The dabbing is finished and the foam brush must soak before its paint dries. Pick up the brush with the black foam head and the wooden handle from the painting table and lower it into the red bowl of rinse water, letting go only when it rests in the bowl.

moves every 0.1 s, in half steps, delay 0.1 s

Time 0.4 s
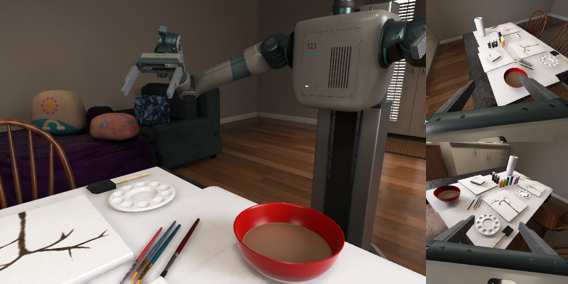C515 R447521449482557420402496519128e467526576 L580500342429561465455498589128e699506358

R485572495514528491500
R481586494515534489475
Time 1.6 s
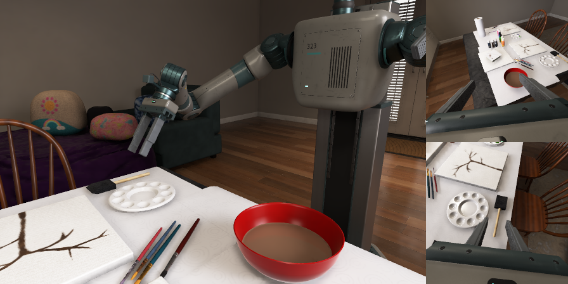C515 R437565444460581457428501569051e468544552 L580500341429561465455498589128e699506358

R493518499
R496510502503504500500
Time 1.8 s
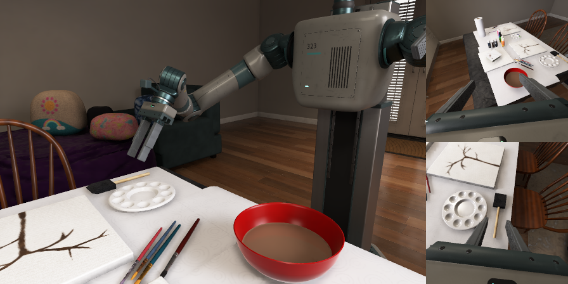C515 R437568444459582461431500573051e469546548 L580500341429561465455498589128e699506358

R499504502
hold
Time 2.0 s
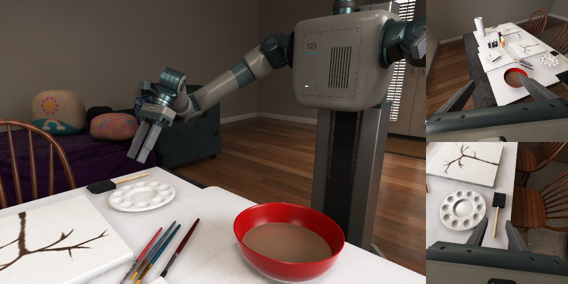C515 R436569444459583462432500573051e469546548 L580500342429561465455498589128e699506358

hold
hold
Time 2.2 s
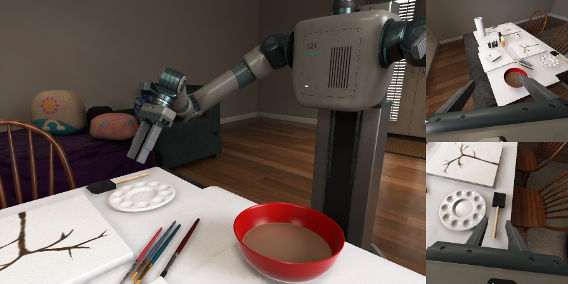C515 R436569444459583462432500573051e469546547 L580500342429561465455498589128e699506358

hold
R502496504
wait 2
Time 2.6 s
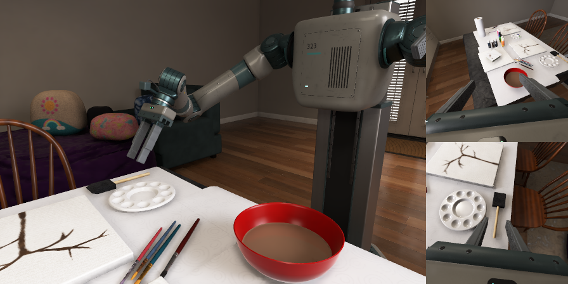C515 R436569444459583462432500573051e469546547 L580500342429561465455498589128e699506358

hold
R500500500500500500497
R497506497
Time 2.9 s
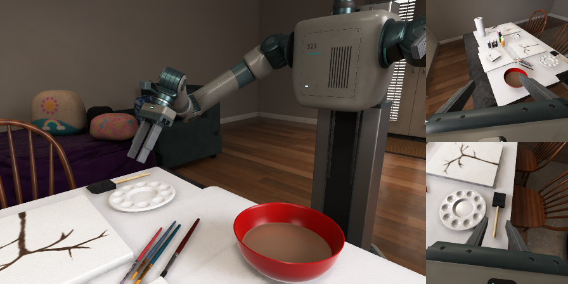C515 R436569444459583462432500573051e469546548 L580500342428561465455498589128e699506358

R492514493
R485528490498500499500
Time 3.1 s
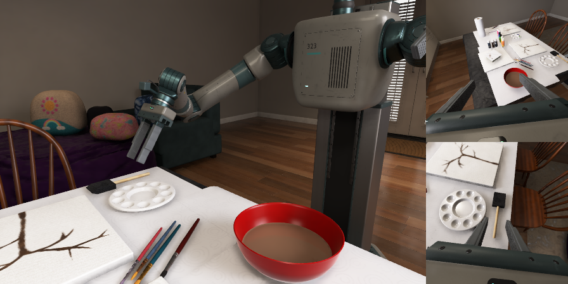C515 R436569444459583462432499573051e469546547 L580500342428561465455498589128e699506358

R482540487
R482546487
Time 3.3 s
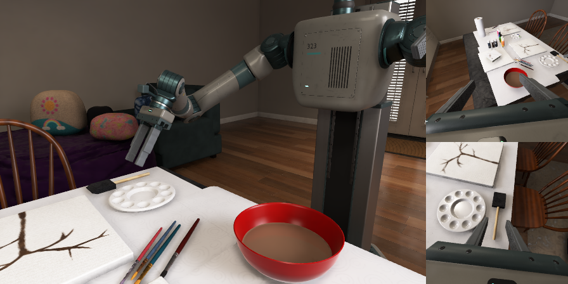C515 R435572443459583462432500573048e469547547 L580500342428561465455498589128e699506358

R486544488500502500489
R489536491
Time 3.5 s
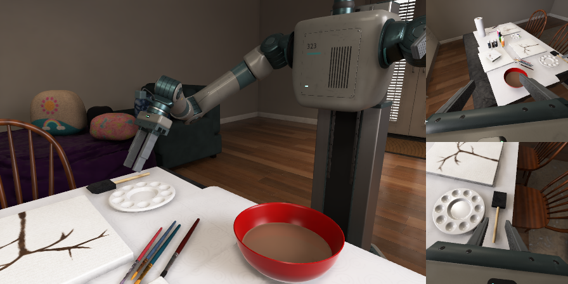C515 R433576441459583462432500573037e470548546 L580500342429561465455498589128e699506358

R491530495
R495520496
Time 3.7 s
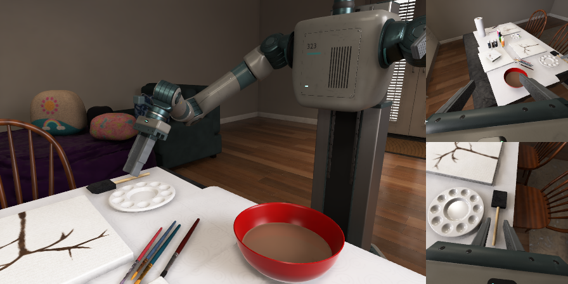C515 R432579440459583463433500574037e471549546 L580500342429561465455498589128e699506358

R496514499
hold
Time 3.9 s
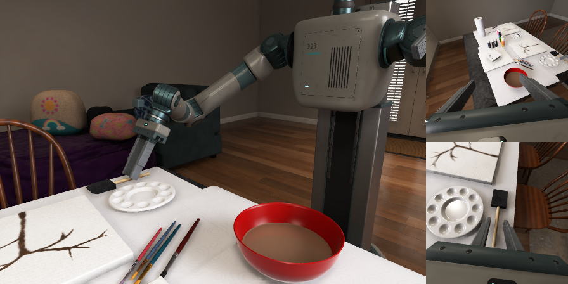C515 R432581440459583463433500574037e471550545 L580500342429561465455498589128e699506358

hold
hold
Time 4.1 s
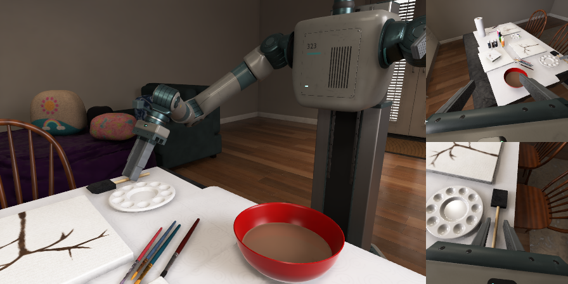C515 R431582440459583463433500574037e471551545 L580500342429561465455498589128e699506358

R502498501499500502463
hold
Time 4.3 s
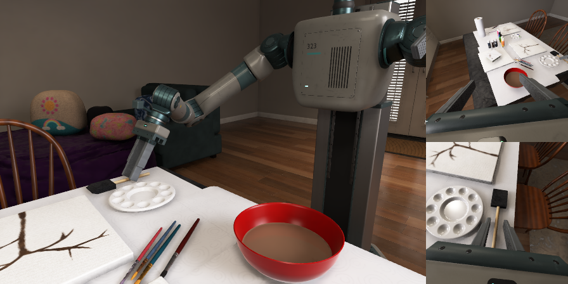C515 R431582440459583463433500574037e471551545 L580500342429561465455498589128e699506358

hold
hold
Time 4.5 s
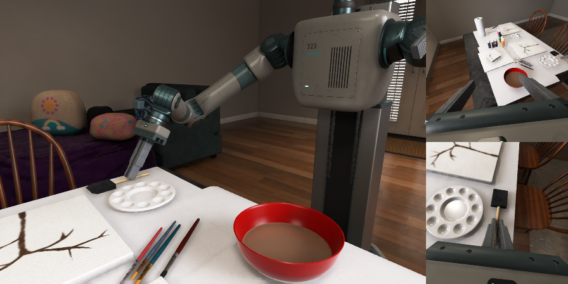C515 R431582440458583462433500574009e472551546 L580500342429561465455498589128e699506358

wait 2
R502484501
R503468500
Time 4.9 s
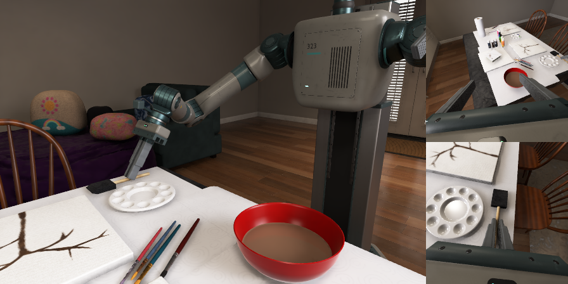C515 R431582440458583462433500574008e472551546 L580500342429561465455498589128e699506358

R511436494
R523412486501498498500
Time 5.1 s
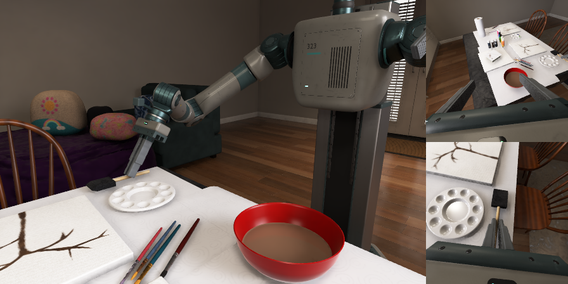C515 R432579439458583462433500574008e471550545 L580500342429561465455498589128e699506358

R546396468501494498500
R565396453501492498500
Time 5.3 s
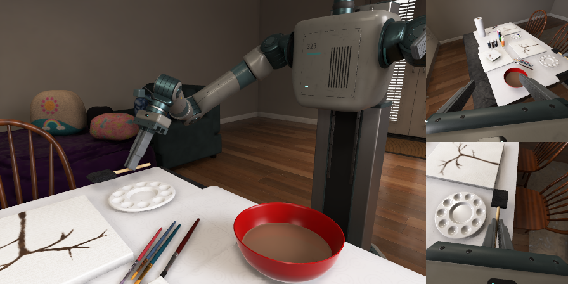C515 R434571438459583462432500574008e470548543 L580500342429561465455498589128e699506358

R586410437501488498500e476460418
R600426428501486498500e474450414
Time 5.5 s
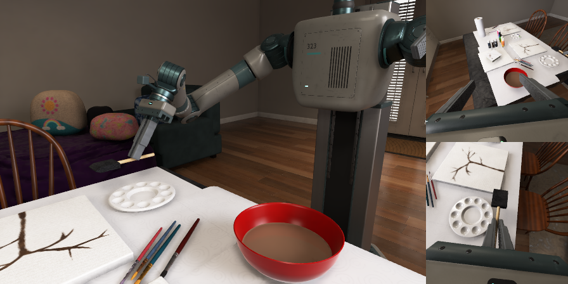C515 R439563434460583461431500572008e467545538 L580500342429561465455498589128e699506358

R608442422503482497500e473440415
R613454418503478497500e481446412
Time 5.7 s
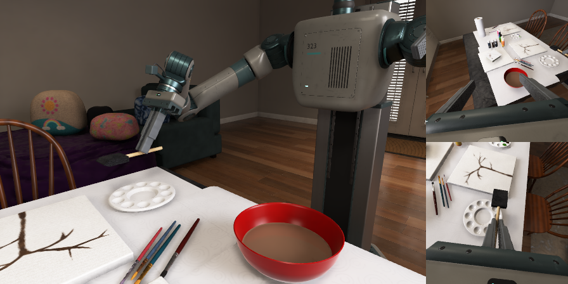C515 R448557427462583460428500569008e465541531 L580500341429561465455498589128e699506358

R617464417503476497500e487446412
R617474417503476497500e498456405
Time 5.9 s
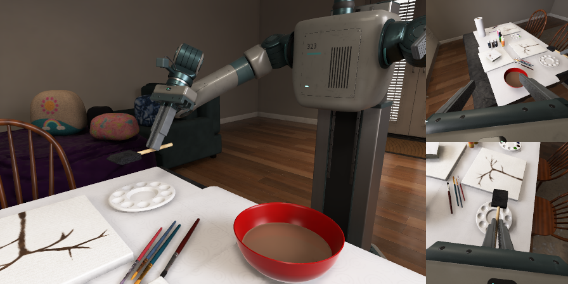C515 R457553420465584459423500564008e463537523 L580500341429561465455498589128e699505358

R619480415503474497500e503456405
R622486415503474497500e507458403
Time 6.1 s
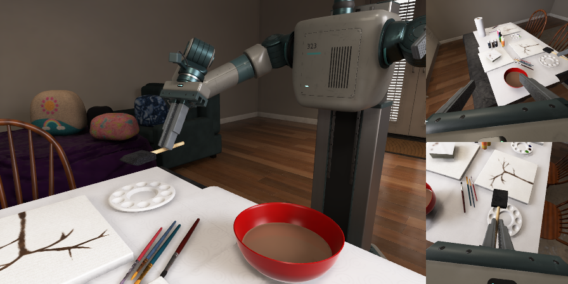C515 R467551413468585457419499559008e463532515 L580500341429561465455498589128e699505358

R620488414503474497500
R622492415503474497500
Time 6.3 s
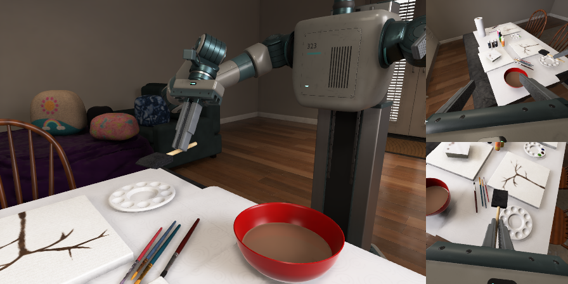C515 R477550405472585456415499553008e463529507 L580500341429561465455498589128e699506358

R622494415503474497500
R622496415501474498500
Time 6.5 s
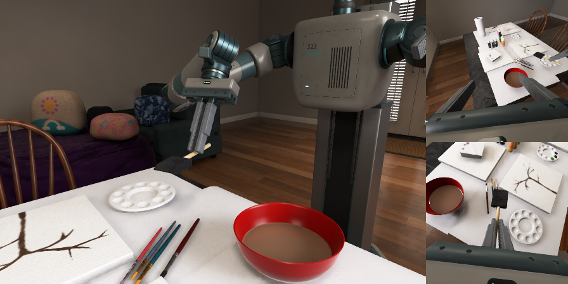C515 R487550398476586455411499546008e465527498 L580500341429561465455498589128e699505358

R620500416501474498500
R620502416501476498500
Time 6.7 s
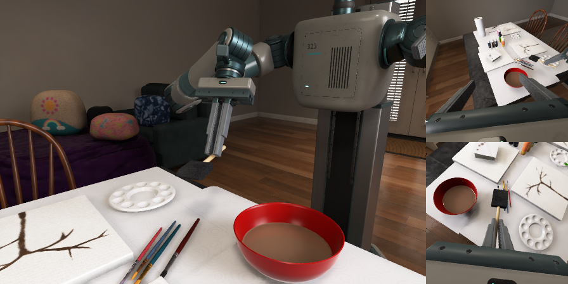C515 R497550391479586454408499540008e469526489 L580500341429561465455498589128e699505358

R620506416503476497500
R620510416503476497500
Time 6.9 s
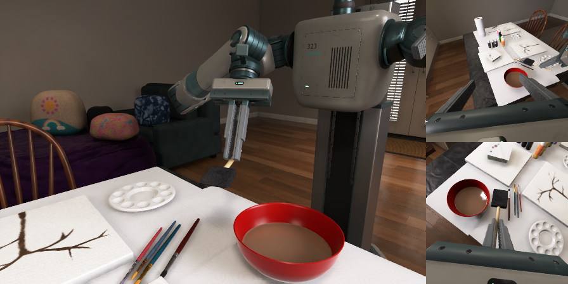C515 R507550384483587453406499533008e474526481 L580500341429561465455498589128e699505358

R609512423501476498500
R595514434501480498500
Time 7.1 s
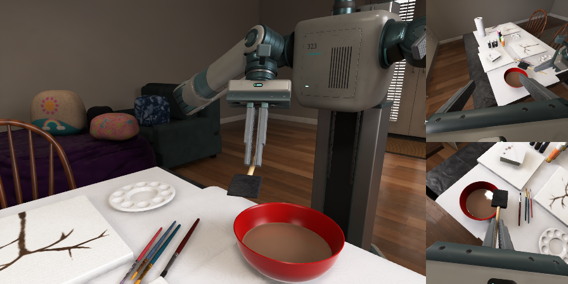C515 R517551376487588454404500526008e479525473 L580500341429561465455498589128e699505358

R569510454498484499500
R546508471498490499500
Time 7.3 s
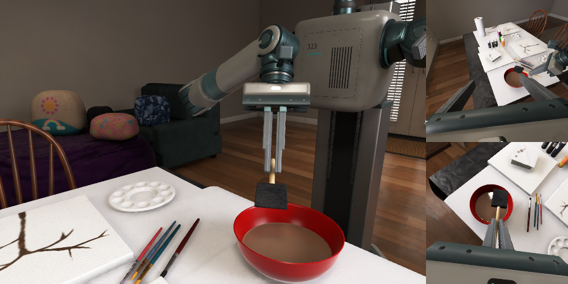C515 R525553371490588454402500521008e484525467 L580500341429561465455498589128e699505358

R526504485498494499500
hold
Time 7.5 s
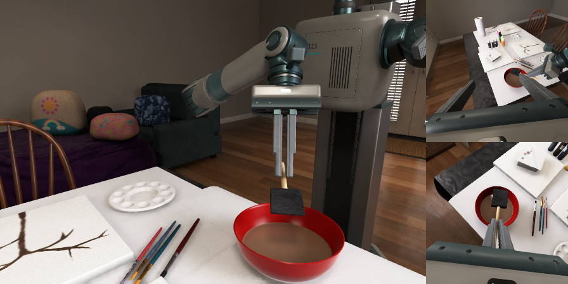C515 R529553368491588453402500518008e487525464 L580500341429561465455498589128e699505358

R504500498
hold
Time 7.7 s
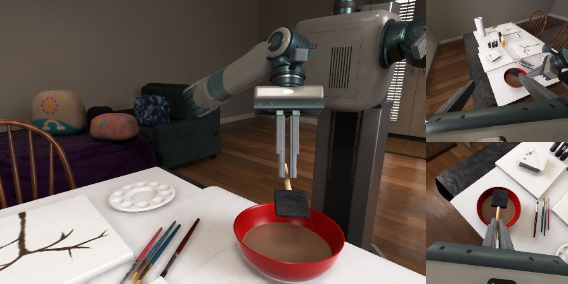C515 R530554368492588453402500517008e488525463 L580500341429561465455498589128e699505358

hold
hold
R498506499506500500500
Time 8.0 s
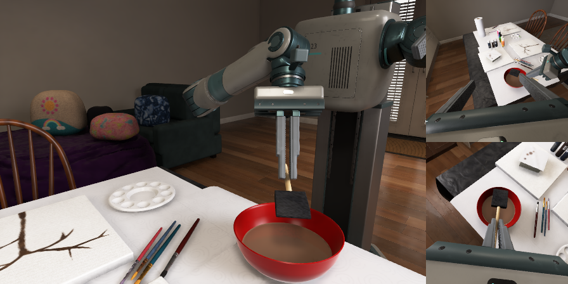C515 R530554367492588453401500517008e488525463 L580500341428561465455498589128e699505358

R497518495513500498500
R495532488524500497500
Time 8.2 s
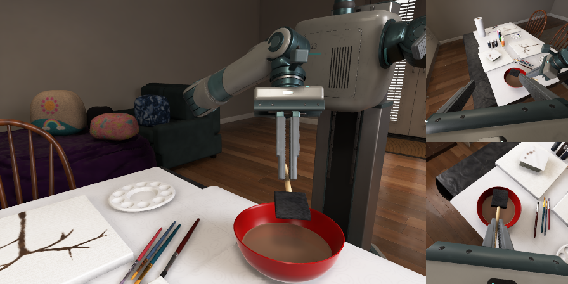C515 R530554367492589454401500517008e488525463 L580500342428561465455498589128e699505358

R495542485531500495500
R496544486532500496500
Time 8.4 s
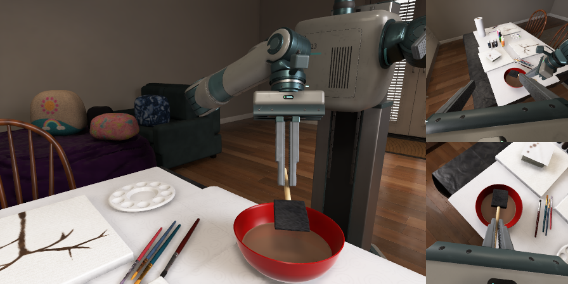C515 R529558366493592461401500517008e490524461 L580500341429561465455498589128e699505358

R496542489530500496500
R497538492524500497500
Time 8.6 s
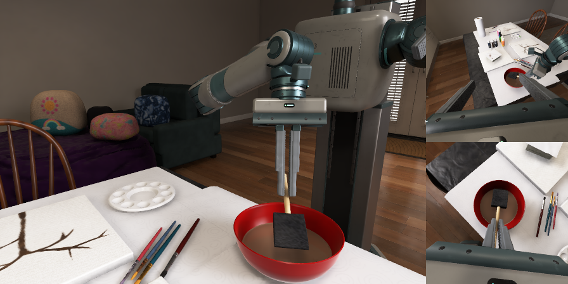C515 R529562364495595470401500517008e493522457 L580500341429561465455498589128e699505358

R497534492517500496500
R495528493
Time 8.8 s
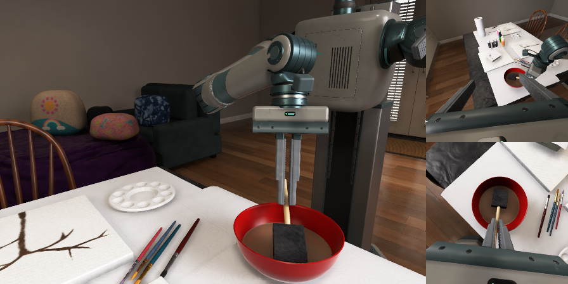C515 R529565363496597477401500517008e496521454 L580500341429561465455498589128e699505358

R498522493
R498514496
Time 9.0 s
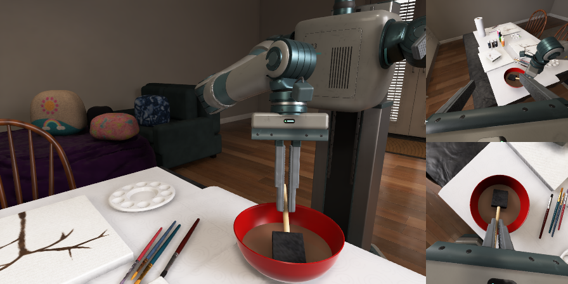C515 R528568362497598480401500517008e498521453 L580500341429561465455498589128e699505358

R500508497
hold
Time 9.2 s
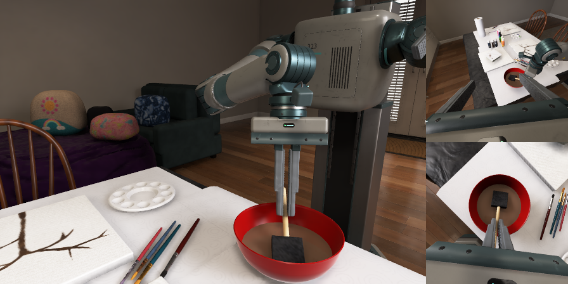C515 R528569362497598480401500517008e498522452 L580500341428561465455498589128e699505358

hold
hold
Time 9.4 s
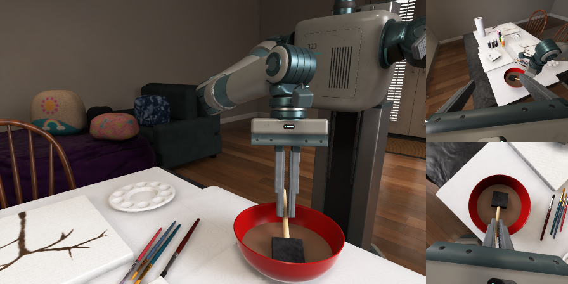C515 R528569362497598480401500517008e499522452 L580500341428561465455498589128e699505358

R500498503502500501526
hold
hold
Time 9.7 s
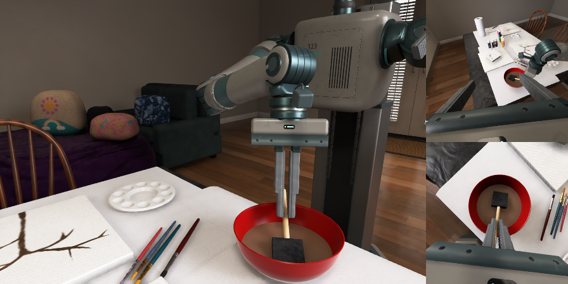C515 R528569362496598480401500517016e499522452 L580500341428561465455498589128e699505358

hold
R500496503
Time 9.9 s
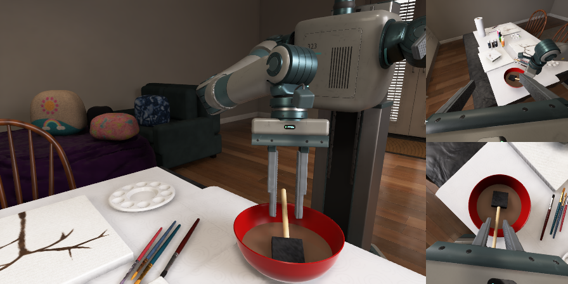C515 R528569362496598480401500517034e499522452 L580500341428561465455498589128e699505358

R500486503
R500468506
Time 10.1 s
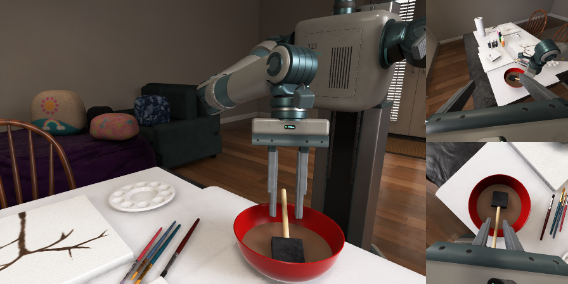C515 R528569362496598480401499517034e499522452 L580500341428561465455498589128e699505358

R502440513494500500500
R503412524490500502522e478478510
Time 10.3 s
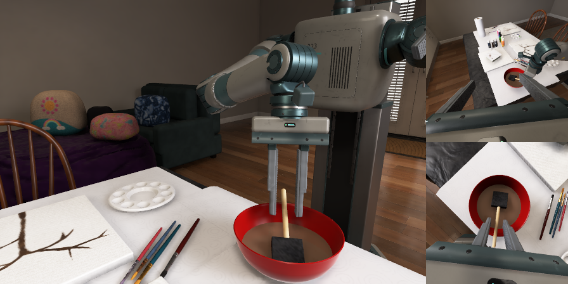C515 R528568362496598480401500517034e499521452 L580500341428561465455498589128e699505358

R506392542479502503500e456476526
R508386555469502505540e434462543
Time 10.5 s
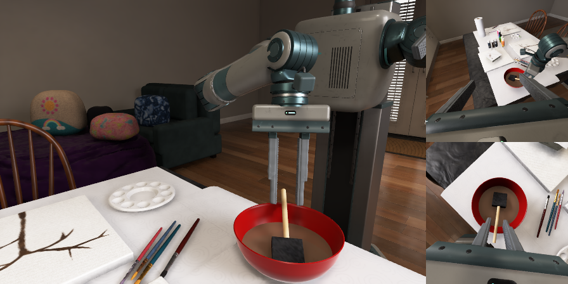C515 R528561363496597478401500517034e497519452 L580500341428561465455498589128e699505358

R510394562466500505500e429464552
R512412563469500505506
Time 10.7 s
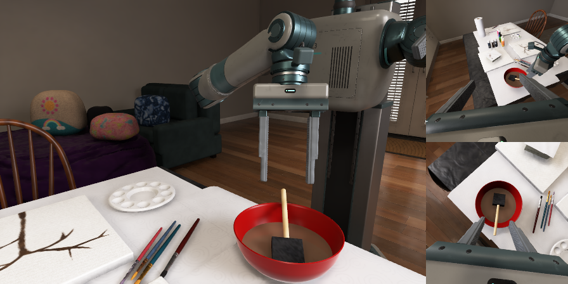C515 R529552367494595470402500518075e492516456 L580500341428561465455498589128e699505358

R509436553476500503500
R507458538485500503500
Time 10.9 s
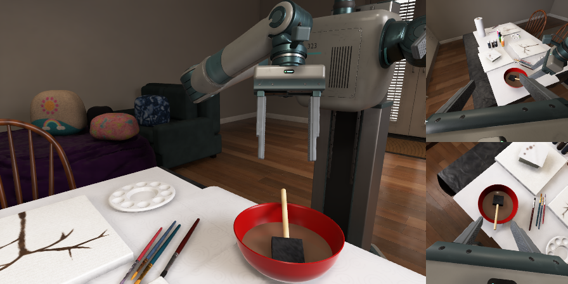C515 R530544372492592461402500518081e486514460 L580500342428561465455498589128e699505358

R504476522
R501488511497500500500
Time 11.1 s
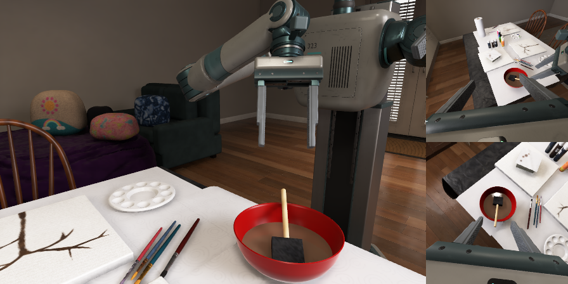C515 R531540376492589455402500518081e483513463 L580500342428561465455498589128e699505358

R500496506
hold
